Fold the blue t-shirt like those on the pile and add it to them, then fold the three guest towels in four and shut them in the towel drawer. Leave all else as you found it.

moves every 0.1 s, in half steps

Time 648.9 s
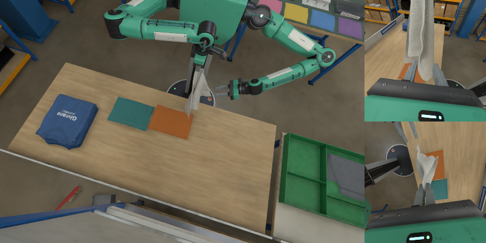C568 R532687392500600500475500403004e444648412 L568738393410544506512510599038e699685423

hold
hold
hold
hold
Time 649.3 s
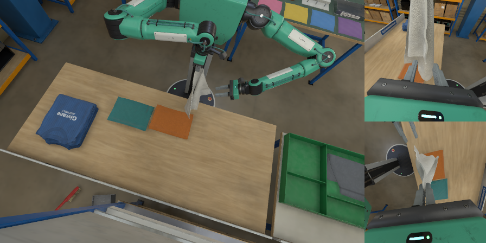C568 R532687392500600500475500403004e444648412 L568738393410544506512510599038e699685423

hold
L495500502
L488504501
L479510500
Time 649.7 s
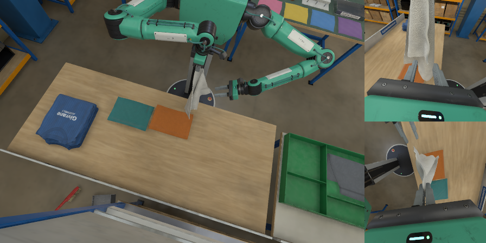C568 R532687392500600500475500403004e444648412 L567739393410544506512510599038e698686423

L475512500
L474512502
L473512504
L470512504
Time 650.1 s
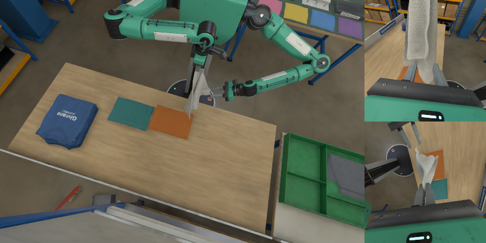C568 R532687392500600500475500403004e444648412 L560742392410544506512510599038e695690418

L472512505
L478510506
L485504503
hold
